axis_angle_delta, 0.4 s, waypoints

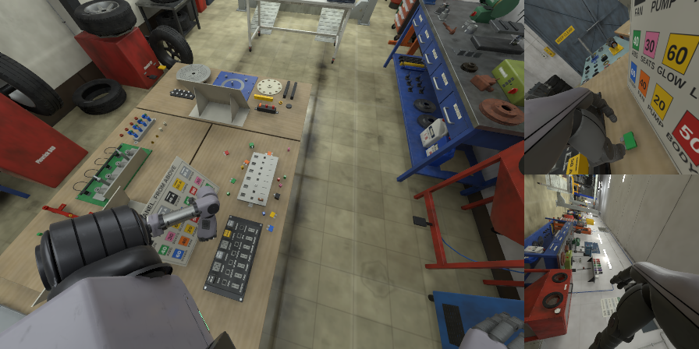R 509 -376 1269, 72 -62 -30, 67 53 52, 96, tips 15 -12 123, 26 105 124, 5 106 125, -16 106 122, -40 102 103. L 104 337 905, -2 -1 -100, 73 68 -3, 23, tips 15 -20 124, 23 -73 126, 5 -44 74, -11 -40 66, -27 -38 60. Base. Camera 201 51 1763, 31 38 -87, 78 -63 0

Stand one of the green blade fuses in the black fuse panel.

right position: 0.0 0.0 0.0; thumb: 0.0 0.0 0.0; ring: 0.0 0.0 0.0
left position: -0.1 0.0 -5.0; gripper: 2.3; thumb: 0.0 0.0 0.0; index: 0.0 0.0 0.0; middle: 0.0 0.0 0.1; ring: 0.0 0.0 0.0; little: 0.0 0.0 -0.1
base: 0.0 0.0 0.0
